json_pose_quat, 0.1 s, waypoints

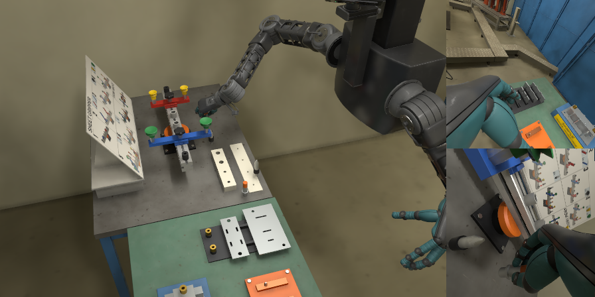R 462 -481 112, -12 -56 -82, 98 -20 -1, 9, tips 15 36 123, 24 57 124, 6 62 124, -10 43 56. L 327 542 403, 64 -45 -62, -40 -89 24, 96, tips 15 12 123, 21 -106 124, 4 -106 125, -13 -107 122. Base. Camera 908 959 1202, -26 -71 -65, -93 36 -3
{"right": {"position": [0.462, -0.481, 0.112], "rotation": [0.188, 0.738, 0.604, -0.234], "gripper": 0.009, "thumb": [0.015, 0.036, 0.123], "index": [0.024, 0.057, 0.124], "middle": [0.006, 0.062, 0.124], "ring": [-0.010, 0.043, 0.056]}, "left": {"position": [0.327, 0.542, 0.403], "rotation": [0.195, 0.890, -0.140, 0.387], "gripper": 0.096, "thumb": [0.015, 0.012, 0.123], "index": [0.021, -0.106, 0.124], "middle": [0.004, -0.106, 0.125], "ring": [-0.013, -0.107, 0.122]}, "base": [0.000, 0.000, 0.000]}

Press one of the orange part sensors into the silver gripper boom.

{"right": {"position": [0.463, -0.481, 0.112], "rotation": [0.190, 0.738, 0.604, -0.235], "gripper": 0.000, "thumb": [0.015, 0.053, 0.117], "index": [0.023, 0.051, 0.122], "middle": [0.006, 0.051, 0.120], "ring": [-0.010, 0.042, 0.056]}}
